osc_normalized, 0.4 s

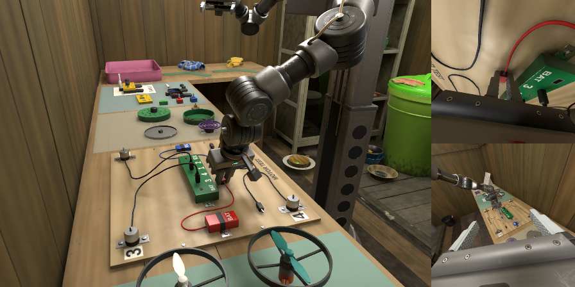R 424 -164 441, 25 94 -25, 97 -24 7, 110. L 493 425 15, 12 -44 -89, 96 27 0, 15. Base. Camera 611 1131 449, -13 -90 -41, -99 14 0

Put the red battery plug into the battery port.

[0.000, 0.000, 0.000, 0.000, 0.000, 0.000, -1.00, 0.001, 0.006, 0.075, 0.027, -0.003, -0.028, 1.00, 0.000, 0.000, 0.000]
